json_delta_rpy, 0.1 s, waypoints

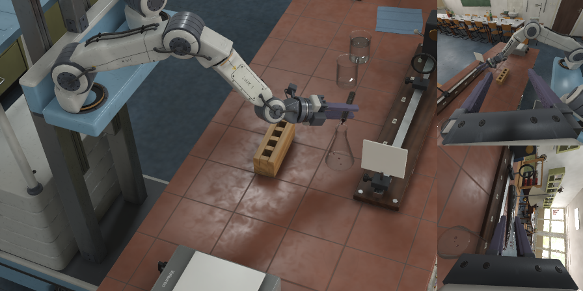R 942 85 133, 70 62 -35, 38 9 92, 18. L 528 297 453, 41 -84 -36, -89 -46 7, 80. Camera 1315 -1310 1411, -36 63 -69, 90 42 -8

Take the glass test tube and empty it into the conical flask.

{"right": {"position": {"x": 2.3, "y": -1.1, "z": 1.4}, "rotation": {"roll": 2.6, "pitch": 1.1, "yaw": -1.4}, "grip": 0.15}, "left": {"position": {"x": -0.2, "y": -0.1, "z": 0.2}}}
